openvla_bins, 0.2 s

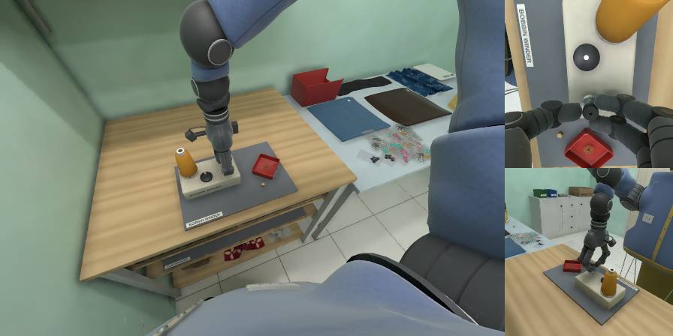R -86 -12 594, 0 63 78, -28 -75 60, 11, tips 0 -20 158, 15 16 160, -15 11 161. Camera 546, 0 -63 -78

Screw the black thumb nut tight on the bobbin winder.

127 128 128 128 172 185 13 128 131 127 128 126 127 128 129 127
